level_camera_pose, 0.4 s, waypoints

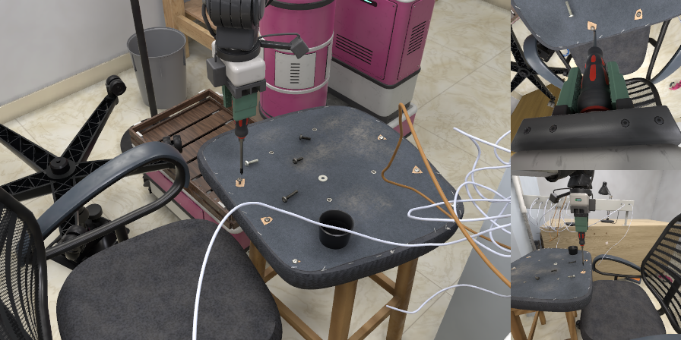R -32 545 735, 0 100 0, 42 0 -91, 30. Camera 1399, -1 69 73, 100 1 0
R492636434500600500542500409030

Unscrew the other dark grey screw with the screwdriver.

R494636430500600500451500413000
